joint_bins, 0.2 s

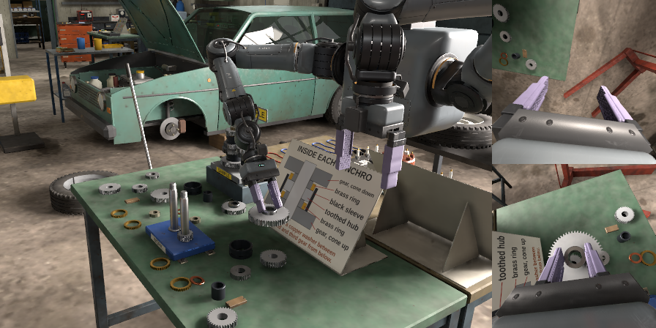R joints 94 50 -120 123 -27 -1 -108, 391 -64 194, 7 63 -77, 99 -12 0, 41. L joints 144 40 -139 95 -78 38 131, 499 343 446, 0 0 -100, 0 100 0, 94. Torso joints 552. Base. Camera 1099 861 732, -53 -78 -34, -83 56 1

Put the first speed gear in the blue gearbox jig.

137 149 127 125 121 141 123 4 128 128 128 128 128 128 128 255 129 128 128 128
